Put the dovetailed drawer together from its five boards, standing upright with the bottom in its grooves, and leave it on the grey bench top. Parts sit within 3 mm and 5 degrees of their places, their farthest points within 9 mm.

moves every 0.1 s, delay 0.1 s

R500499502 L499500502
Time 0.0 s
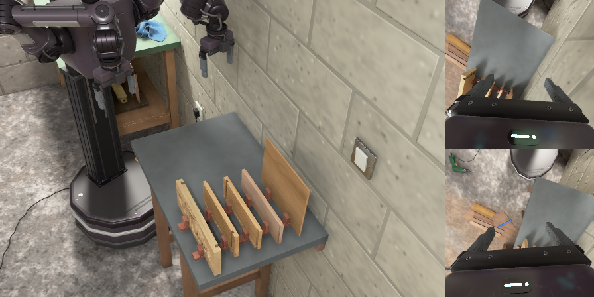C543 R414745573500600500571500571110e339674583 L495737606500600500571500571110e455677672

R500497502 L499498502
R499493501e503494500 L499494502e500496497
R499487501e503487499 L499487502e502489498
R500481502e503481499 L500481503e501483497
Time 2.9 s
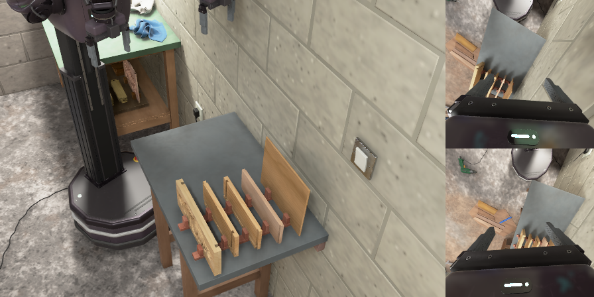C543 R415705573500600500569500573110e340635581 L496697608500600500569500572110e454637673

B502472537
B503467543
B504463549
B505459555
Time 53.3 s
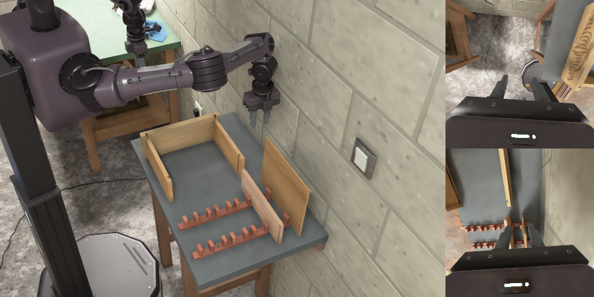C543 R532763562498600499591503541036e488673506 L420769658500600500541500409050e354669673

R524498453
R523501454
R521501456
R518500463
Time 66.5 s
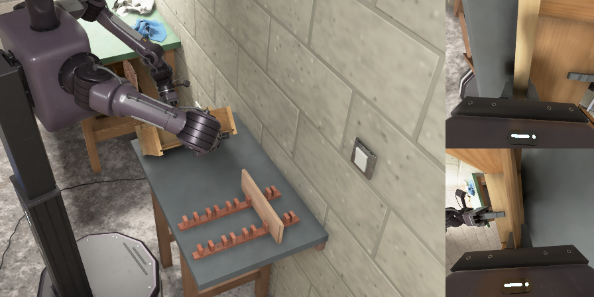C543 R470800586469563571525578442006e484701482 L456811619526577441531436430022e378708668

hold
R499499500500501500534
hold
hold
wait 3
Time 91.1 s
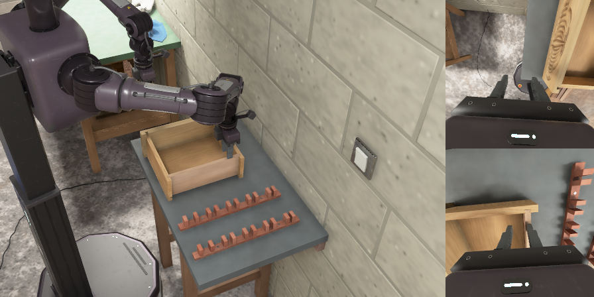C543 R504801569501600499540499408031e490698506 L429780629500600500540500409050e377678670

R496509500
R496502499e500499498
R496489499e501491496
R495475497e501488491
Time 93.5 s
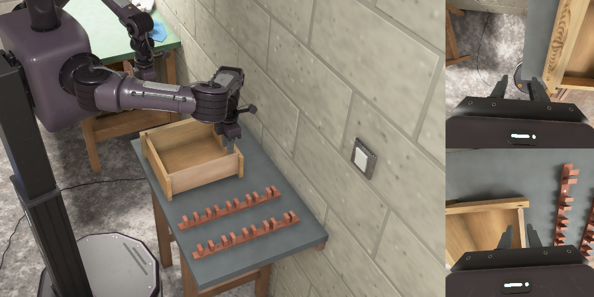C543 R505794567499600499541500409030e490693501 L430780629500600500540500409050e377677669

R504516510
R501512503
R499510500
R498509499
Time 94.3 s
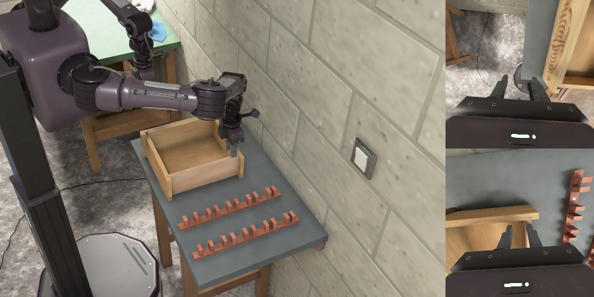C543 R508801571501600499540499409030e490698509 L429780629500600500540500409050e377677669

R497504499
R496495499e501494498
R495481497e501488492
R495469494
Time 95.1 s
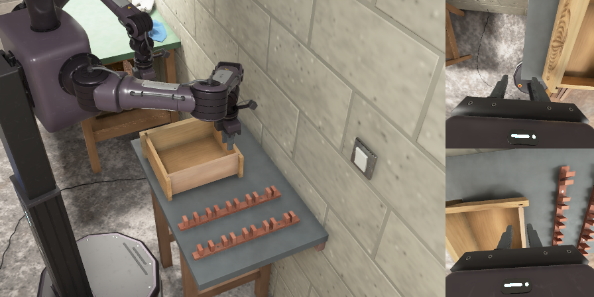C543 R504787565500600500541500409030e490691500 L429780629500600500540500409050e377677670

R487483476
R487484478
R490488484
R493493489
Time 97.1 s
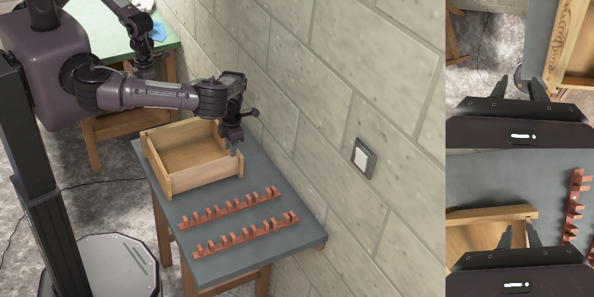C543 R507801571500600499541499409030e490696508 L429780629500600500540500409050e377677669

R497510500
R497512500
R497513500
R497511500
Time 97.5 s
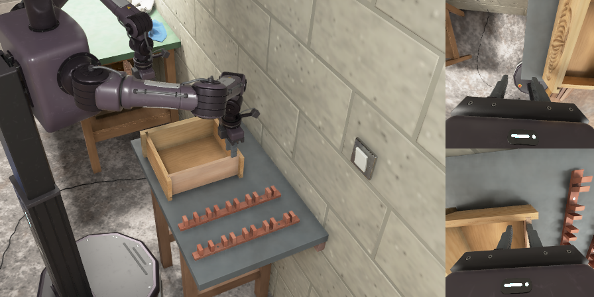C543 R508801571501600499540498409031e490697509 L429780629500600500540500409050e377677669

R497504500
R496494500
R495481498
R495469495
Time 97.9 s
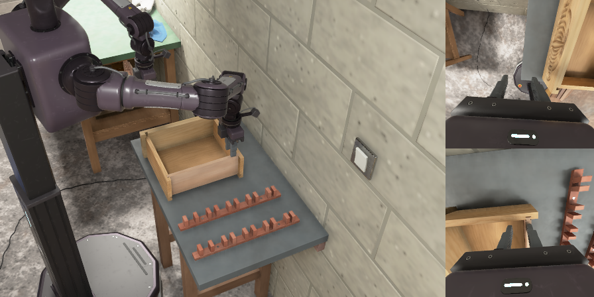C543 R507800571500600498541499409030e490696509 L430781630500600500540500409050e377677669

R491468487
R488473481
R487479477
R487482475
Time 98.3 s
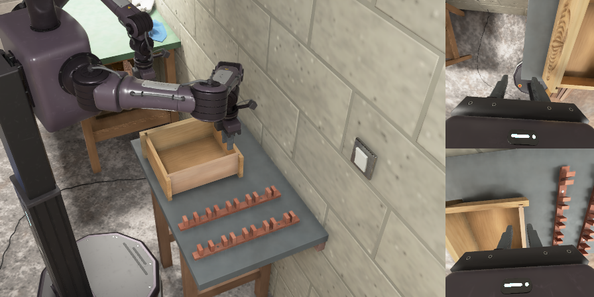C543 R504787565500600500541500409030e490691500 L429780629500600500540500409050e377677670

R487484476
R488484479
R490488484
R493492490
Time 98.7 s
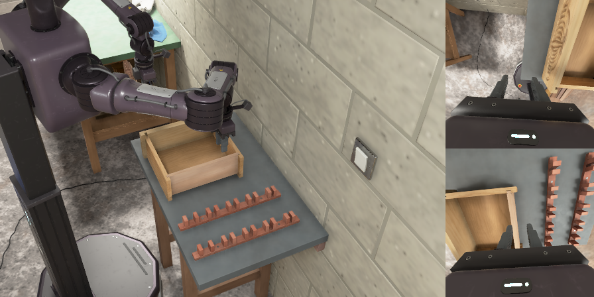C543 R499780555500600500541500409030e487689488 L429780629500600500540500409050e377677669

R496496495
hold
hold
hold
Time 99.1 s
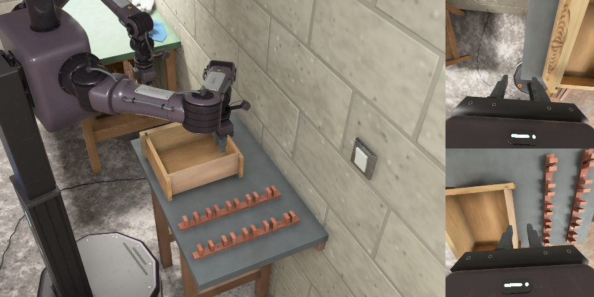C543 R498779553500600500541500409030e486688485 L429780629500600500540500409050e377677669

R500502502
R502506506
R507513511e506500518
R511518515e508504523
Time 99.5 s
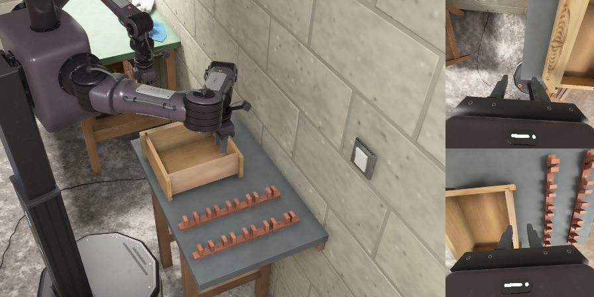C543 R499781555499600499541500409030e486689486 L429780629500600500540500409050e377677669

R514522519e507509527
R514525520e506511529
R513526517e505512528
R509528513e503513524
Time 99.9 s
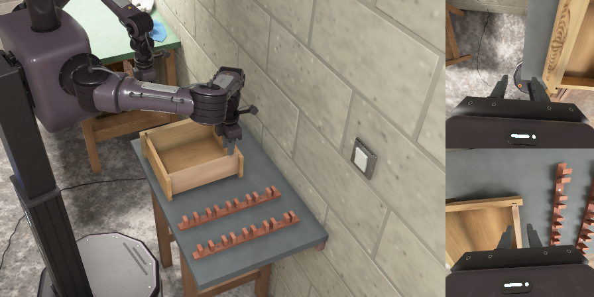C543 R505792563499600499541500409030e489691497 L430780629500600500540500409050e377677669

R505530508501500499500
R502530504
R500530500
R499529499
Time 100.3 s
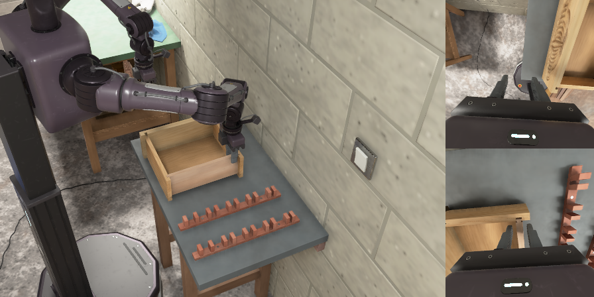C543 R508806566500600500541500409030e490698505 L429780629500600500540500409050e377677670

R499524499
R499518500
R499511500
R498505499
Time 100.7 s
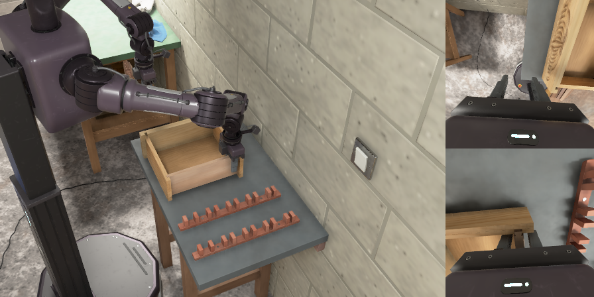C543 R508816566500600500541500409030e489703508 L429780629500600500540500409050e377677669

hold
R499499500
hold
hold
R499499500500500500470
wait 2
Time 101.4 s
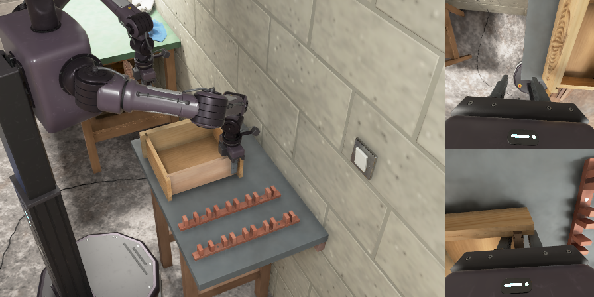C543 R508817566500600500541500409030e489704508 L429780629500600500540500409050e377677669

hold
hold
hold
hold
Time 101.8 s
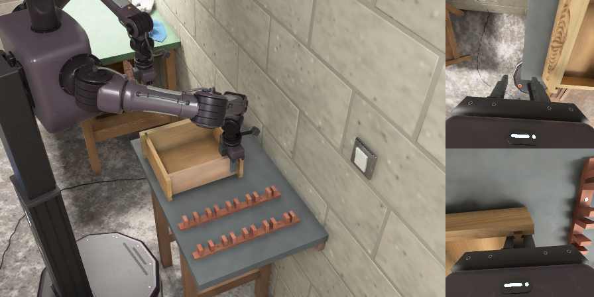C543 R508817566500600500541500409012e489704508 L429780629500600500540500409050e377677669

hold
R499500500
R499501500
R499503500
R498505500
R498506500
R497507499
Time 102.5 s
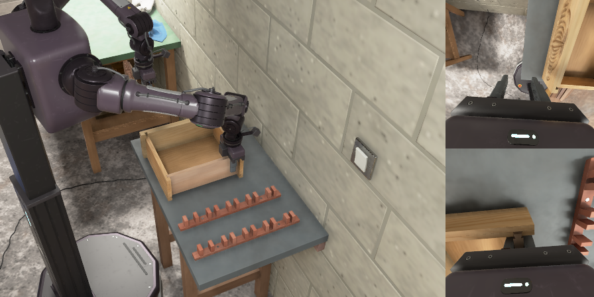C543 R508817566499600500541500409012e489704509 L429780629500600500540500409050e377677669

R495506499
R494506498
R493507498
R492508497
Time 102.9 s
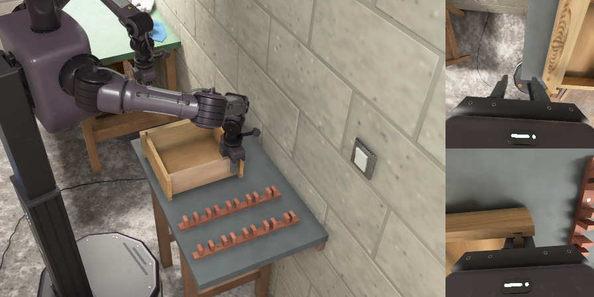C543 R508818566498600500541501409012e489705509 L429780629500600500540500409050e377677669

R492509497499500498500
R491510497499500499500
R491511496
R490512496498500499500
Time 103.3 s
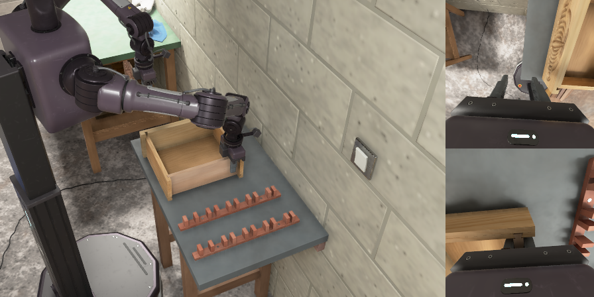C543 R508818566497600500541502409012e489705509 L429780629500600500540500409050e377677670

R490512496
R490513496
R490513496498500500500
hold
hold
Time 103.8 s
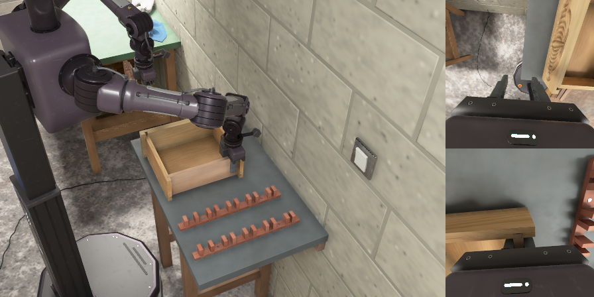C543 R508818566497600500541501409012e489705509 L429780629500600500540500409050e377677669

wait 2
R491512496
R492510497
R494507498499500499500
R496504499
R498502499
R499501500
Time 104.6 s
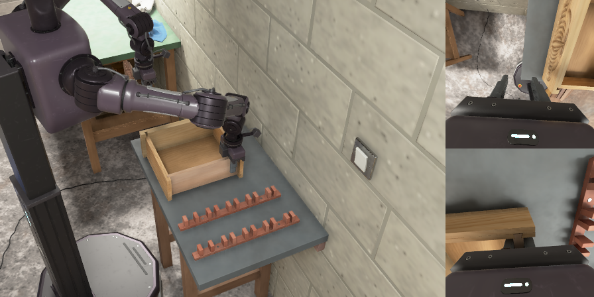C543 R508818566497600500541501409012e489705509 L429780629500600500540500409050e377678669

hold
R499501500499500499500
hold
hold
R499502500499500499538
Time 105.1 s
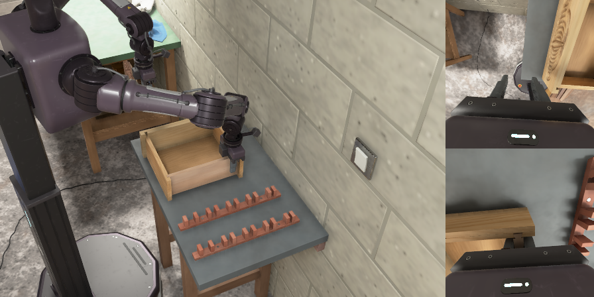C543 R508818566498600500541501409012e489705509 L429780629500600500540500409050e377677669

hold
hold
hold
hold
hold
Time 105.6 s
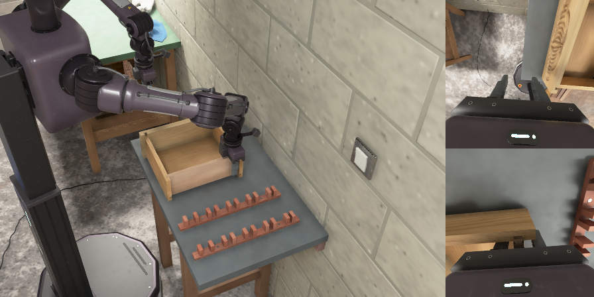C543 R508818567499600499541500409047e489705510 L429780629500600500540500409050e377677669

hold
hold
hold
hold
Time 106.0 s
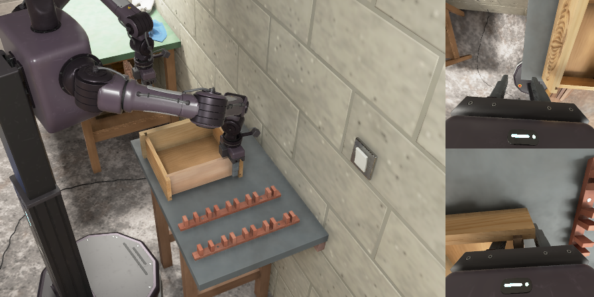C543 R508818566499600499541500409050e489705510 L429780629500600500540500409050e377677670

hold
R498496499
R498492499
R499483500
R499474500
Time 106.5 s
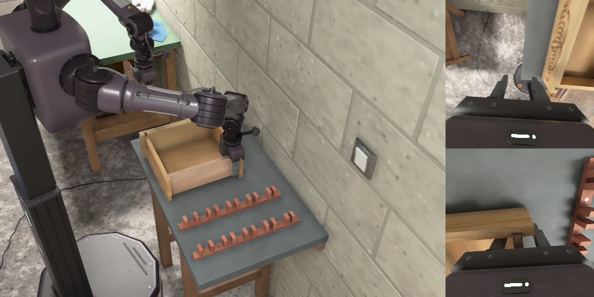C543 R508816566499600499541500409050e489704509 L429780629500600500540500409050e377677669

R499466500e502482494
R498462497e502480493
R495463493
R492467486
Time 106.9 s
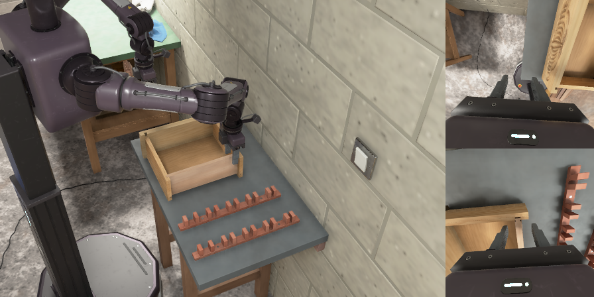C543 R508801566499600499541500409050e490697504 L429780629500600500540500409050e377677669

R489472478
R486476473500500500500
R485479473
R487481475500500499500
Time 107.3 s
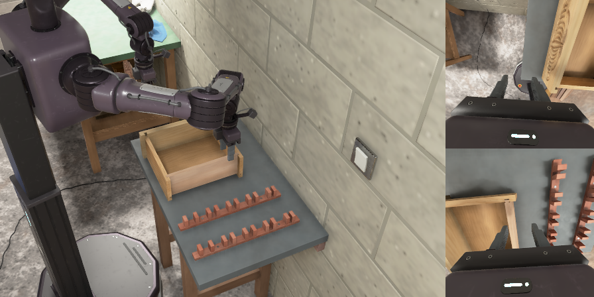C543 R503789556499600500541500409050e488691492 L429780629500600500540500409050e377677669

R490487481
R494492489
R497496496
hold
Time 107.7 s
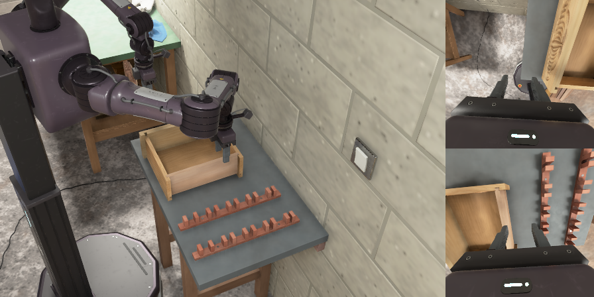C543 R499784549500600500541500409050e485689482 L429780629500600500540500409050e377677669

hold
R498499500
R498499500
R498500505
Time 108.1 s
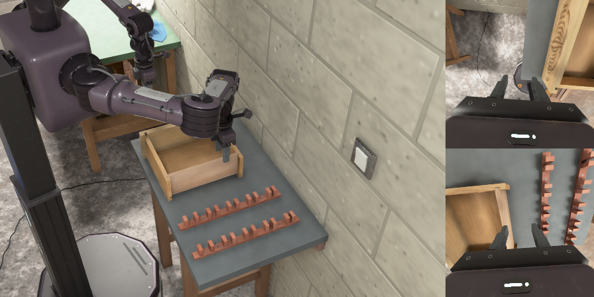C543 R499784549500600499541499409050e485689482 L429780629500600500540500409050e377677669

R498502513
R498504524
R498505534
R498505540e510500541
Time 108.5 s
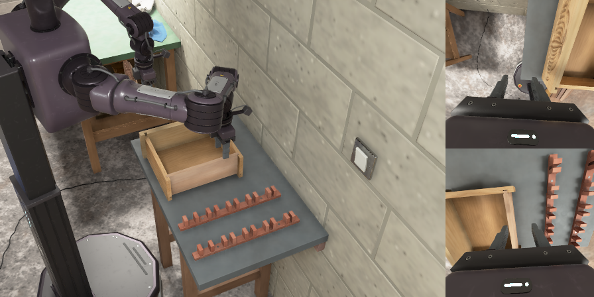C543 R499786557500600500541500409050e487690487 L429780629500600500540500409050e377677669

R497506542
R497506542
R497506542501500500500
R497506542
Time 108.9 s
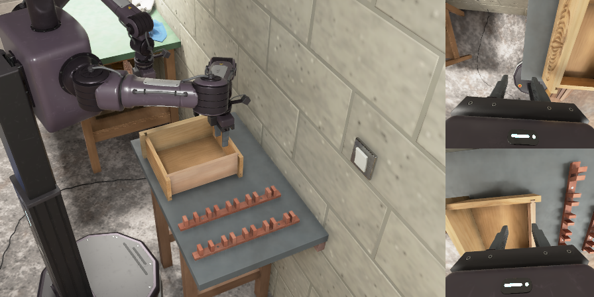C543 R499789575500600499541499409050e490691506 L429780629500600500540500409050e377677669

R498506541
R497506541
R497506541
R498506538
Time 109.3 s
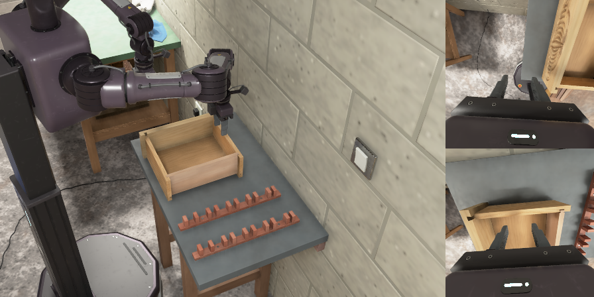C543 R498792594499600500541500409050e489694524 L429780629500600500540500409050e377677669

R498508533
R498511522
R499513511
R500514504
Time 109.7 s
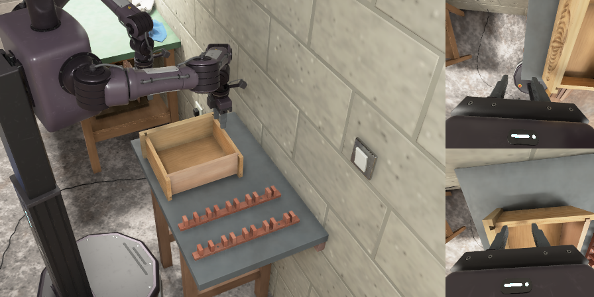C543 R498796607500600499541500409050e484698539 L429780630500600500540500409050e377677669

R500512500
R499510498
R499509498
R499508499
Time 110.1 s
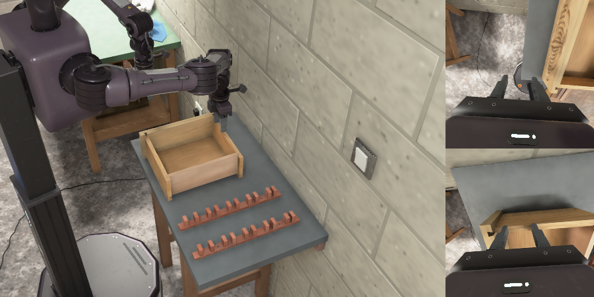C543 R498801608500600500541500409050e483701542 L429780629500600500540500409050e377677670

R499511498
R499512498
R499513498
R499514498
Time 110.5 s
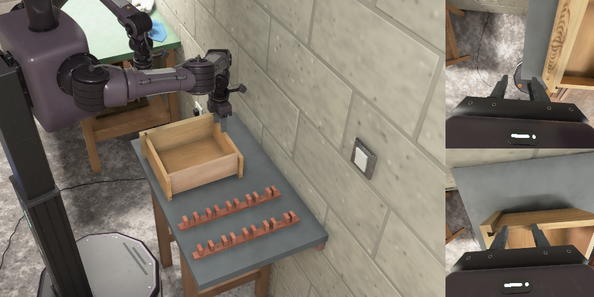C543 R498801608500600500541500409050e482701542 L429780629500600500540500409050e377677669

hold
hold
R499510498500500500490 L502500497500497500490
R499506498 L502501492500494500500
R498497498 L503502484500488500500
